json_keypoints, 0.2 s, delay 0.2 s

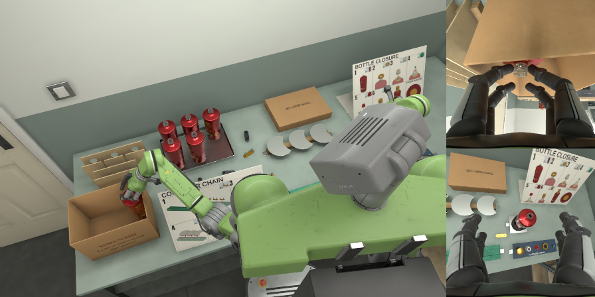R 553 -374 360, 64 -14 -75, 13 -95 29, 126, tips 18 -74 147, 18 74 147, -18 74 147, -18 -74 147. L 393 671 214, -2 63 -77, -100 -4 0, 22, tips 18 19 147, 18 -19 147, -18 -17 147, -18 17 147. Base. Camera -209 272 1297, 58 -1 -82, -9 -99 -6
{"right": {"points": [475.5, -357.4, 450.1, 543.3, -304.9, 338.8, 562.2, -443.5, 380.9], "thumb": [18.4, -73.8, 146.7], "index": [18.4, 73.7, 146.7], "middle": [-18.4, 73.7, 146.7], "ring": [-18.4, -73.7, 146.7]}, "left": {"points": [395.4, 594.7, 307.1, 372.1, 670.0, 214.3, 414.0, 671.5, 214.4], "thumb": [18.3, 18.7, 147.1], "index": [18.4, -19.2, 147.0], "middle": [-18.4, -16.9, 146.9], "ring": [-18.4, 17.1, 146.5]}, "base": [0.0, 0.0, 0.000]}

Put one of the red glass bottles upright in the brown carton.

{"right": {"points": [475.5, -357.5, 449.9, 543.5, -304.9, 338.8, 562.3, -443.6, 380.7], "index": [18.4, 73.6, 146.7], "middle": [-18.4, 73.6, 146.7]}, "left": {"points": [395.6, 594.6, 306.2, 371.7, 669.9, 213.3, 415.1, 671.4, 213.5], "thumb": [18.7, 19.6, 146.9], "index": [18.4, -19.7, 147.0], "middle": [-18.4, -7.2, 146.4], "ring": [-18.4, 9.1, 146.6]}, "base": [-0.1, 0.1, 0.000]}
